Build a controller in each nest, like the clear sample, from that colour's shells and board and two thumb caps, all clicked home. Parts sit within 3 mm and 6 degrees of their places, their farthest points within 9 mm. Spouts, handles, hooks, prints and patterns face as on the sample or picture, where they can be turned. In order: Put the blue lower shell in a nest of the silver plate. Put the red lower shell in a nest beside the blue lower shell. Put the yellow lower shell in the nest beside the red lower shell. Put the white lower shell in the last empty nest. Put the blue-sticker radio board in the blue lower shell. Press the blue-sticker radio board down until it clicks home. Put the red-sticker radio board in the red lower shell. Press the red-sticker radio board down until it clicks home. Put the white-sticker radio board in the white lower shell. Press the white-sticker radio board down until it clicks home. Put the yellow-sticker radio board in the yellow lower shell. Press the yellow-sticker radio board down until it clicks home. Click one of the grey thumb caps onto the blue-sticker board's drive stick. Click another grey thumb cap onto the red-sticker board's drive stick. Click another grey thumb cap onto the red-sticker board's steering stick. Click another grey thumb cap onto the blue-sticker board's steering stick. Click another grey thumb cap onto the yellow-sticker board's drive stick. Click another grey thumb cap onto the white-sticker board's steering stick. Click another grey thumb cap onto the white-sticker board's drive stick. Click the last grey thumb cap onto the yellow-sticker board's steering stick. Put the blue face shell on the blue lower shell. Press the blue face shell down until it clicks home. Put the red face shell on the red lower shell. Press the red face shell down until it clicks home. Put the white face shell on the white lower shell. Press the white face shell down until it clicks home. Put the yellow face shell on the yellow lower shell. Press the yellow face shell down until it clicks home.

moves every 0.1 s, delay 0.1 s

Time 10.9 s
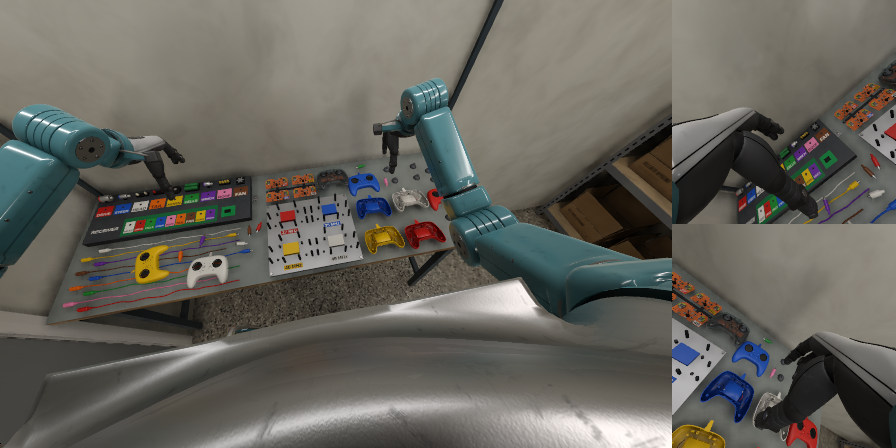C559 R537618377502598483493518598056t515499624i515595625m506543574e567591300 L402603345500600500520500402096t515512623i521394624m504394625e381569254

R500527500e499525500 L501527500e502528501
R500526500e499524500 L500526501e502527501
R500523500499500500500e499522501 L500523500e501525501
R500521500e499522502 L500521500e500523501
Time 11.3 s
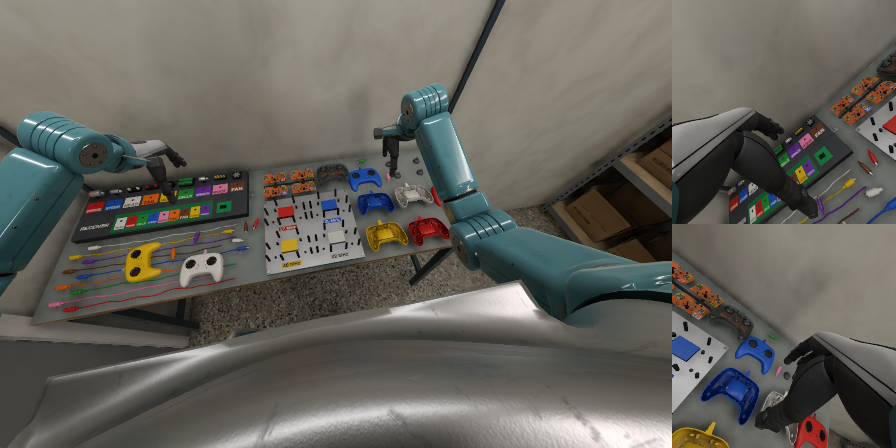C559 R538619375502598482493518598056t515499624i515595625m506543574e567593298 L402605343500600500520500402096t515512623i521394624m504394625e382573252

R500522500e499523501 L500521500e500523501
R500521500e500523501 L499521500e500523501
R500521500e500523501 L500521500e500523502
R500521500e500523501 L500522500e500524502
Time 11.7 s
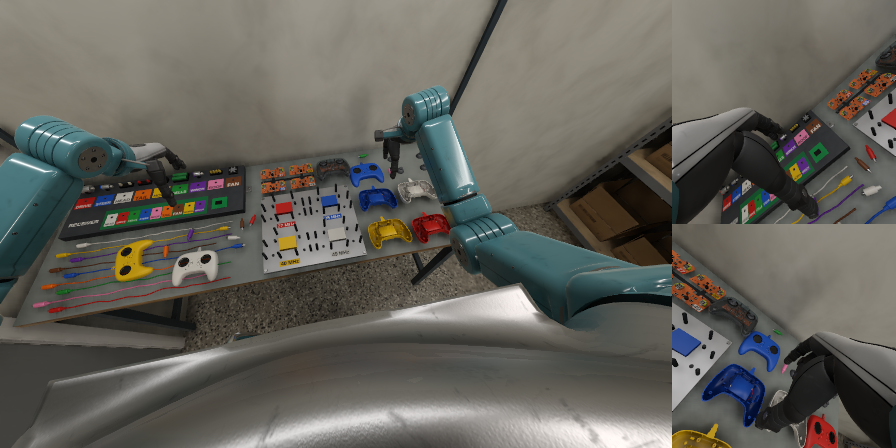C559 R538620373502598482493518598056t515499624i515595625m506543574e568594297 L403605341500600500520500402096t515512623i521394624m504394625e382574251

R500521500e500523501 L500521500e499523502
R500521500e500523502 L500521500e499523502
R500521500e500524502 L500520500e499523502
R500521500e500524502 L500521500e499524502
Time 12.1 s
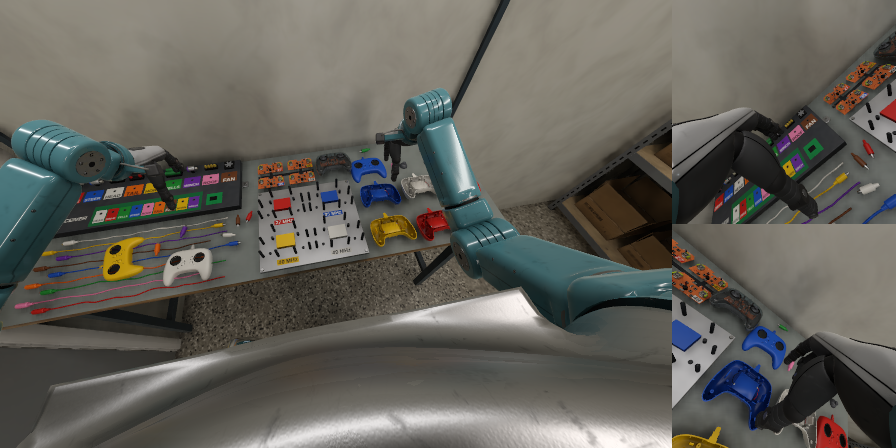C559 R538620371502598482493518598056t515499624i515595625m506543574e568595295 L403605339500600500520500402096t515512623i521394624m504394625e382575249

R500521500e500524502 L500521500e499524502
R500521500e500524502 L500521500499500500500e499524502
R500521500e500524502 L500521500e500524502
R500521500e500524501 L500521500500500500500e500524501
